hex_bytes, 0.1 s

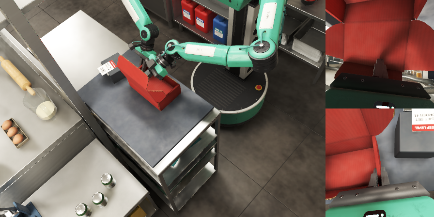R -278 1213 983, -34 88 -33, -70 0 72, 9. L -248 1068 796, -80 46 -39, 43 -2 -90, 0. Base. Camera 2161, -12 85 51, 99 14 0

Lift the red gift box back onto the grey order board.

800800800800800800F1C7FA81283380582F7F9FF7800800800
